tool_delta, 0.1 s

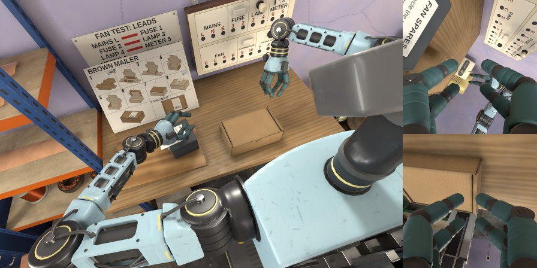R 200 625 603, -10 90 -42, 93 23 28, 14, tips 18 -15 131, 19 15 131, -19 15 131, -19 -15 131. L -132 611 481, 62 35 71, -11 -85 51, 28, tips 18 22 131, 19 -22 131, -19 -22 131, -19 22 131. Base. Camera 1559, -10 82 56, 99 12 0

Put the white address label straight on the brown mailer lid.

R487502496481495509498t500500500i500499500m500499500r500501500 L542497445484498519501t500500499i500500500m500500500r500500500 B500500500
